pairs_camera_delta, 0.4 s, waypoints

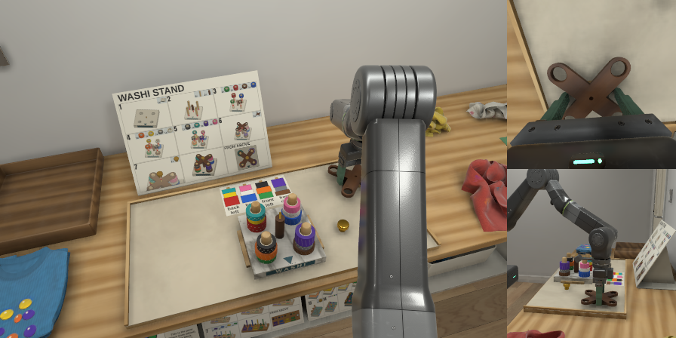R 300 24 1000, 3 73 68, -97 19 -16, 86. Base. Camera 741, -3 -73 -68

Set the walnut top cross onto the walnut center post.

position x=+0 y=+0 z=+0 rotation rx=-0.3 ry=-0.4 rz=-0.4 grip=-24 | base forward=+0 left=+0 turn_left=+0.0
